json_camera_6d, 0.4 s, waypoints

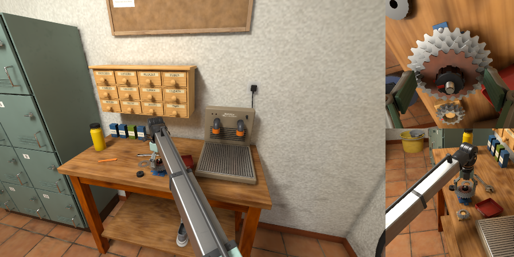R -185 185 898, 0 91 41, 46 -36 81, 86. Base. Camera 606, 0 -91 -41
{"arm": {"position": [-0.185, 0.185, 0.898], "rotation": [-0.890, -0.185, 0.417, 0.456, -0.362, 0.813], "gripper": 0.086}, "base": [0.000, 0.000, 0.000]}

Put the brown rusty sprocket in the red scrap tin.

{"arm": {"position": [-0.185, 0.184, 0.897], "rotation": [-0.890, -0.185, 0.416, 0.455, -0.362, 0.813], "gripper": 0.048}, "base": [0.000, 0.000, 0.000]}
